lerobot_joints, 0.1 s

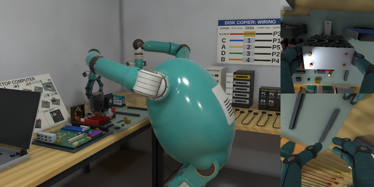R joints 94 109 -47 122 -66 98 -73, 385 -363 182, 0 0 -100, 43 -90 0, 20, tips 0 -19 146, 12 18 146, -12 18 147. L joints 130 14 -77 45 -80 95 -36, 562 -118 133, 1 0 -100, -10 -99 0, 85, tips 0 53 146, 12 -49 146, -12 -49 147. Torso joints 377. Base. Camera -416 1469 500, 39 -90 -19, -92 -40 -1
{"right_j1.pos": 93.7, "right_j2.pos": 108.9, "right_j3.pos": -46.6, "right_j4.pos": 121.5, "right_j5.pos": -66.3, "right_j6.pos": 97.6, "right_j7.pos": -73.0, "right_grip.pos": 16, "right_thumb_x.pos": 0.0, "right_thumb_y.pos": -18.9, "right_thumb_z.pos": 145.6, "right_index_x.pos": 11.5, "right_index_y.pos": 18.2, "right_index_z.pos": 146.3, "right_middle_x.pos": -11.5, "right_middle_y.pos": 17.9, "right_middle_z.pos": 146.5, "left_j1.pos": 130.1, "left_j2.pos": 13.6, "left_j3.pos": -77.3, "left_j4.pos": 45.4, "left_j5.pos": -80.3, "left_j6.pos": 94.8, "left_j7.pos": -35.6, "left_grip.pos": 68, "left_thumb_x.pos": 0.0, "left_thumb_y.pos": 53.3, "left_thumb_z.pos": 145.5, "left_index_x.pos": 11.5, "left_index_y.pos": -49.3, "left_index_z.pos": 146.4, "left_middle_x.pos": -11.5, "left_middle_y.pos": -49.2, "left_middle_z.pos": 146.6, "t1.pos": 376.9, "forward.pos": 0.0, "left.pos": 0.0, "turn_left.pos": 0.0}

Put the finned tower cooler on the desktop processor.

{"right_j1.pos": 93.7, "right_j2.pos": 109.0, "right_j3.pos": -46.6, "right_j4.pos": 121.6, "right_j5.pos": -66.3, "right_j6.pos": 97.5, "right_j7.pos": -73.0, "right_grip.pos": 16, "right_thumb_x.pos": 0.0, "right_thumb_y.pos": -18.9, "right_thumb_z.pos": 146.0, "right_index_x.pos": 11.5, "right_index_y.pos": 17.7, "right_index_z.pos": 147.1, "right_middle_x.pos": -11.5, "right_middle_y.pos": 18.0, "right_middle_z.pos": 146.9, "left_j1.pos": 131.5, "left_j2.pos": 13.7, "left_j3.pos": -76.7, "left_j4.pos": 44.4, "left_j5.pos": -79.7, "left_j6.pos": 96.1, "left_j7.pos": -36.0, "left_grip.pos": 56, "left_thumb_x.pos": 0.0, "left_thumb_y.pos": 13.5, "left_thumb_z.pos": 138.7, "left_index_x.pos": 11.5, "left_index_y.pos": -17.4, "left_index_z.pos": 142.4, "left_middle_x.pos": -11.5, "left_middle_y.pos": -17.2, "left_middle_z.pos": 142.5, "t1.pos": 377.1, "forward.pos": 0.1, "left.pos": 0.1, "turn_left.pos": 0.0}
